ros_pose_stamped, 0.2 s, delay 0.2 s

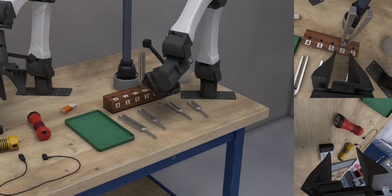R 329 -323 114, 48 19 -86, 29 89 36, 75. L 146 87 89, -50 -44 -75, -67 74 0, 40. Camera 1680 142 754, -90 -4 -43, -4 100 0
right_pose: {position: {x: 0.3289, y: -0.3225, z: 0.1140}, orientation: {x: 0.188, y: 0.945, z: 0.145, w: 0.224}}
right_gripper: {position: 0.0750}
left_pose: {position: {x: 0.1464, y: 0.0872, z: 0.0893}, orientation: {x: 0.335, y: -0.873, z: 0.126, w: 0.332}}
left_gripper: {position: 0.0397}

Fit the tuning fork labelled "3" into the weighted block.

left_pose: {position: {x: 0.1639, y: 0.1075, z: 0.1340}, orientation: {x: 0.338, y: -0.890, z: 0.110, w: 0.286}}
